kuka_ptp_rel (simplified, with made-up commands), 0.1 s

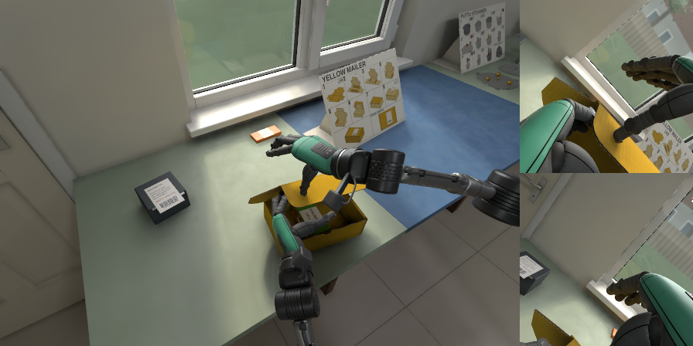R joints 86 10 -64 96 19 -73 55, 614 130 247, 47 18 -86, 81 31 50, 96, tips 16 -12 123, 21 106 124, 4 106 125, -13 107 122, -28 105 102. L joints 9 12 -1 127 44 -37 65, 552 109 192, 43 -90 -1, -90 -43 1, 96, tips 15 12 123, 19 -103 125, 4 -106 125, -13 -107 122, -28 -103 103. Torso joints 167. Base. Camera 236 365 679, 65 -29 -70, -42 -91 -2

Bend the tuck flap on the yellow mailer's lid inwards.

R: PTP_REL {A1 0.66, A2 -0.10, A3 0.65, A4 0.42, A5 0.73, A6 -0.97, A7 -0.43}
L: PTP_REL {A1 -0.03, A2 0.03, A3 0.03, A4 0.02, A5 0.06, A6 0.02, A7 -0.01}
